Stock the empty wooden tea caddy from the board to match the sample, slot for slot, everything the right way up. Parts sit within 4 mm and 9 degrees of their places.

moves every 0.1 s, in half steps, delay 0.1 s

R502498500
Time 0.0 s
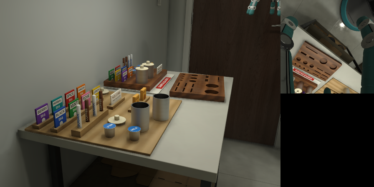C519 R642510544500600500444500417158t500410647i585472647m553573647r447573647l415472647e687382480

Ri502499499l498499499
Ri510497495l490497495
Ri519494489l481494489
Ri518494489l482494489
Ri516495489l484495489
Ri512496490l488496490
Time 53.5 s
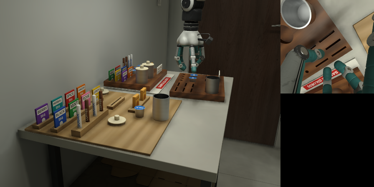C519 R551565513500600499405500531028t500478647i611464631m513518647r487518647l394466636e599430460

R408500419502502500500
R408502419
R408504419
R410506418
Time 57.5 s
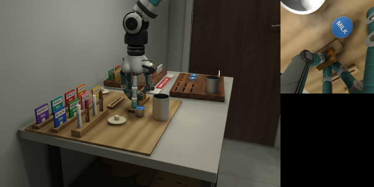C519 R502581471500600500406500533009t500487647i598468640m508510647r493510647l402468641e571447445

Ri496501502l500500499
Rl500500499
Rl501501500
R504486500i498501501l505502502
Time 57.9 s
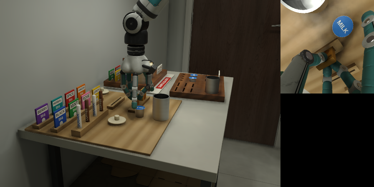C519 R502581471500600500406500533009t500487647i593469644m508510647r493510647l405469642e571447445

R504462502
R513438511
R530420528i498501501l502501501
R554430550
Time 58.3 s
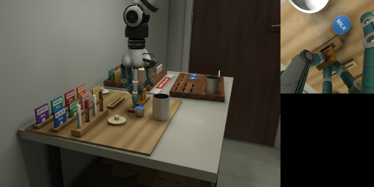C519 R504571473500600500406499533009t500487647i592470644m508510647r493510647l410471644e577439444

R578460572500498498500
R589486588i498500500m498493496r502493496
R591496591500498500500
R593498589500498500500
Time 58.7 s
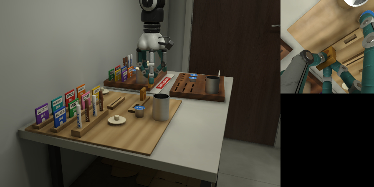C519 R520564489500600500405500532009t500486647i589471645m508510647r493510646l411471645e588433451

R595500587500498500500
R593498589500498500500
R593498589500498498500
R593500589502496498500
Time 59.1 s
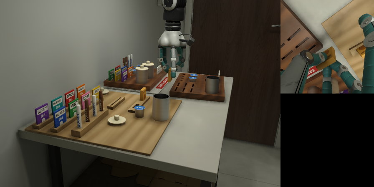C519 R541564509499600499405500531009t500486647i589471645m508510647r493510646l411471645e597431460

R593502589m498494497r501494497
R593502587500498500500
R591504587500498500500
R591508587
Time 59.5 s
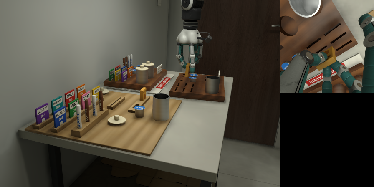C519 R561564529499600499404500528009t500486647i589471645m508510647r493510646l411471645e606433470

R591514586502498498500
R582522578
R569528567
R550532546
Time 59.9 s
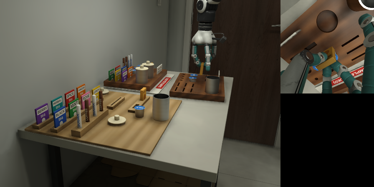C519 R580569547500600499404500527009t500486647i589471645m508510647r493510646l411471645e613439480

R528532522
R511524507
R504510500
hold
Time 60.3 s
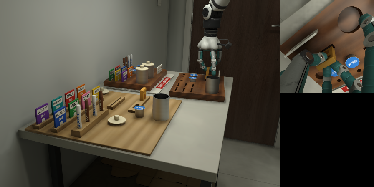C519 R585575552500600499404501527009t500486647i589471645m508510647r493510646l411471645e613443484

hold
hold
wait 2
R500498496
R500498494
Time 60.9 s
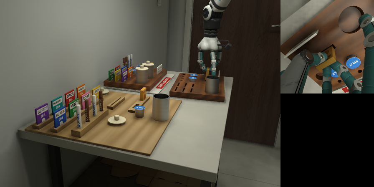C519 R585575552501600500404501527009t500486647i589471645m508510647r493510646l411471645e613443483

Rm499494498r501494498
hold
hold
R498498498500498498500
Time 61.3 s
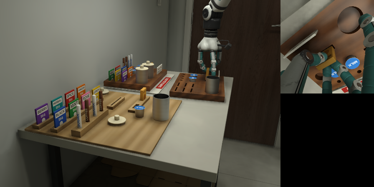C519 R585575552500600500404501527010t500486647i589471645m508510647r492510647l411471645e613443483

R496502498498498494500
R496506498497498492500
R498508498
R502508498
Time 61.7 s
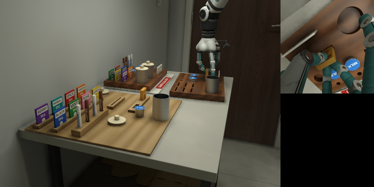C519 R584577552505600498403505526010t500486647i589471645m508510647r493510647l411471645e611445484

R502508498
R502508498
R502510498
R502510498
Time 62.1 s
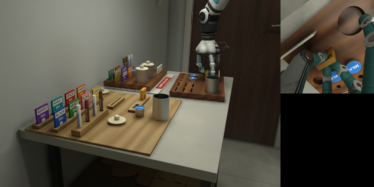C519 R584579552505600499403505526010t500486647i589471645m508510647r492510647l411471645e611446485

R502508498
R500504498
hold
hold
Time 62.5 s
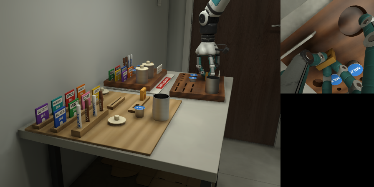C519 R584580552505600499404505526009t500486647i589471645m508510647r493510647l411471645e611447486

R502500500t500507497m499495498r501495498
Rt500503499m500498499r500498499
Rt500499500m500501500r499500500
Rr499501500
Rt500499499m501501500r499501500
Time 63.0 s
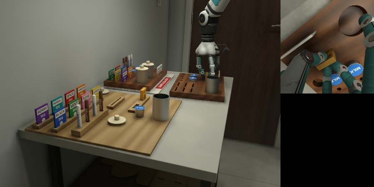C519 R584581552505600498404505526011t500485648i589471645m508511647r492510647l411471645e611447486

Rm501501500r499501500
Rt500498500i503499499m503503500r498503500l497499499
Rt500494500i509497496m504505500r496506500l491497495
Ri516495491l487496492
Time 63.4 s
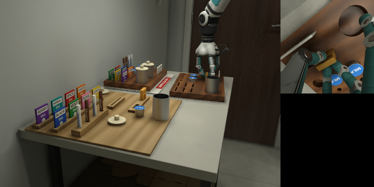C519 R584581552505600498404505526017t500482647i592470644m510513647r490513647l408470644e611447486

R500490498t500500499i516495490m500501500r499501500l487496492
R500470498t500499500i513496491m501502500r499502500l489496492
R493450490t500499500i509497492m501502500r499502500l491497494
R472442470i506498495m502503499l493497494
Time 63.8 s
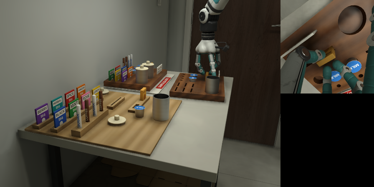C519 R584575552504600499404505526024t500479647i609464632m512516647r488516647l394466634e611444483

R446444450l494498495
R423458436500502500500i504499496r499501500
R412474426
R410484422500502502500
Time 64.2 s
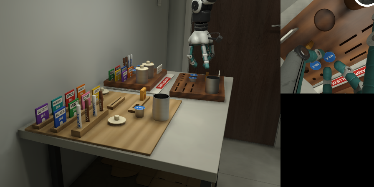C519 R568566539505600499404505527027t500478647i611464631m513518646r487518647l388464630e606437474

R410490422500504504500i503499497
R410494422
R410496422500504502500
R408498423500504504500
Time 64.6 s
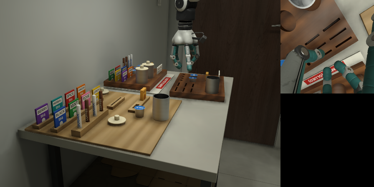C519 R548565522503600500405503530028t500478647i611464631m513518646r487518647l388464630e597435465

R408500423
R410502422500502502500
R410504424500504502500
R412508424
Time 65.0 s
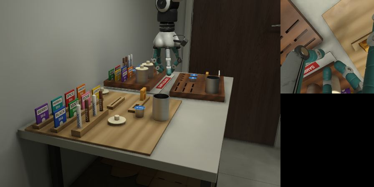C519 R527566505502600500405502532028t500478647i611464630m513518646r487518647l388464630e588437458

R417514430500502504500
R429520439
R446524454
R470526472
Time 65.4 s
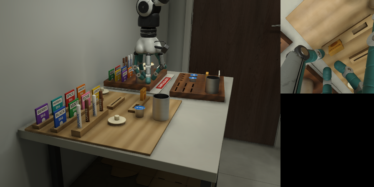C519 R511570491501600501406501533028t500478647i611464630m513518646r487518647l388464630e579442453

R487524489
R498512498
R502502500
hold
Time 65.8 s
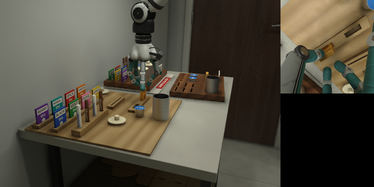C519 R509574490500600500406500533028t500478647i611464630m513518646r487518647l388464630e577445452

hold
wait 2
R502498504
hold
hold
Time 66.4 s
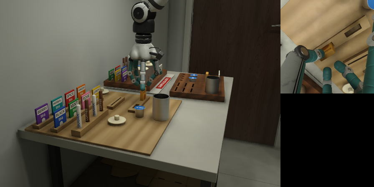C519 R509574490500600500406500533028t500478647i611464630m513518646r487518647l388464630e577445453

hold
R504520500t500503500i501500499m499498500r502498500
R504540500t500506500m497496500r503495500
R502536500
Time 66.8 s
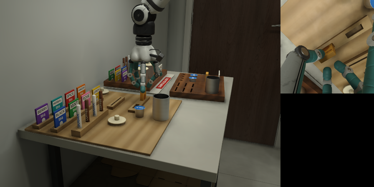C519 R509578490500600500406500533024t500481647i611464631m512517647r488516647l388464630e575447454

R502520500t500506500m497496500r503495500
Rt500506500m497496500r504495500
Rt500506500m497496500r504495500
Rm497496500r504495499
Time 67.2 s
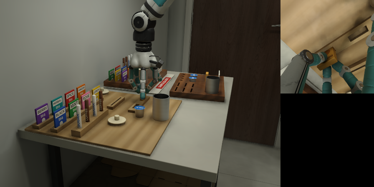C519 R509581490500600500406500533013t500487648i610464632m509513647r491512648l388464630e575449454

Rt500503498m499498499r502497498
Rt500506496i501500499m498496497r503495496l502500502
R502500500t500509494i497501502m497495496r504493495l506502505
Ri494502505
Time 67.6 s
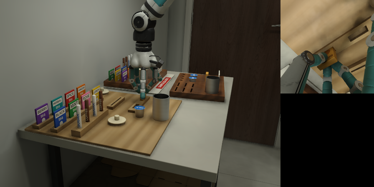C519 R509581490500600500406500533011t500488647i609465633m508512646r492511647l389464631e575449454

Rt500508496i494502505l506502505
Ri496501503l506502505
Ri498501502l506502505
R502494500l506502504
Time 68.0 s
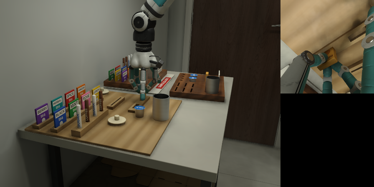C519 R509581490500600500406500533010t500488647i601467639m508512646r493511647l397466637e575449454

R502476500i499500501r503493497l506502504
R504454504l505502504
R517432515m498495498l506502504
R534422532r503493496l504501502
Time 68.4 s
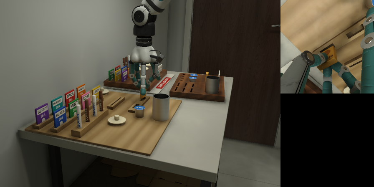C519 R510572491500600500406500533010t500488647i599468641m508512646r492511648l403469642e578443453

R556434552l500500499
R573454569r502493496l500500499
R582476578l503501501
R586490582500498500500l505502503
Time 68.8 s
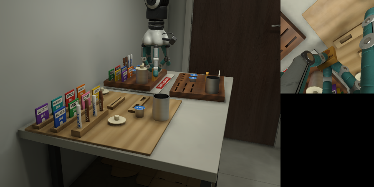C519 R525562505500600500406500533010t500488647i598468641m508512647r492511647l405469642e589435457

R586496582l506502503
R586498582500498500500
R584498582500498500500
R586498580500496498500
